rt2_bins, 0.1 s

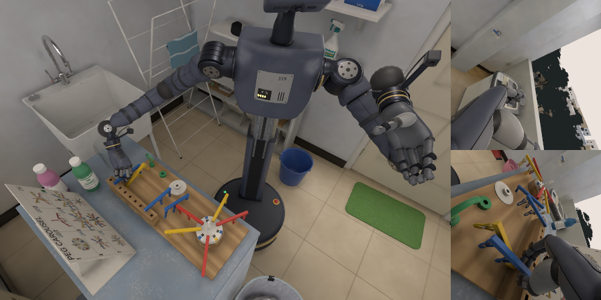R 357 -581 86, 34 -18 -92, 45 89 -1, 18, tips 15 30 124, 24 63 125, 7 63 125, -10 41 66, -21 39 59. L 515 246 657, 85 -52 4, -50 -80 33, 96, tips 15 12 123, 21 -106 124, 4 -106 125, -13 -107 122, -28 -104 102. Base. Camera 877 -25 1003, -64 -12 -76, -21 98 2

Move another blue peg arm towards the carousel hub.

0 129 128 128 127 130 130 229 128 128 128 128 128 128 128 128 128 128 128 128 128 128 128 128 128 128 128 128 128 0 128 128 128 128 128 128 128 128 128 128 128 128 128 128 128 128 128 128
